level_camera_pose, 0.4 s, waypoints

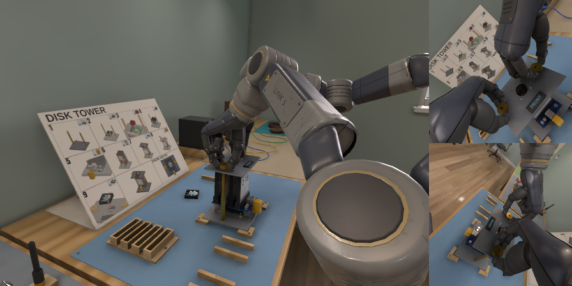R 78 202 643, 1 100 1, -45 1 -89, 17, tips 15 30 124, 24 62 125, 6 62 125, -10 40 60, -21 40 54. L 29 203 538, 1 100 -1, 73 -1 -69, 17, tips 16 -30 124, 24 -61 125, 6 -62 125, -9 -40 60, -21 -39 54. Base. Camera 362, 1 27 96, 100 -2 0
R519550411501600501455501411017t500500500i500500500m500500500r500500500l500500500 L507551385501600499573499431017t500500500i500500500m500500500r500500500l500500500 B500500500

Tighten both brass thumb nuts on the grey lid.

R519550411501600500404501471002t502520494i499492497m500491496r500501497l500501497 L507551385500600499496499400002t501483495i498508498m500509497r500499498l500499498
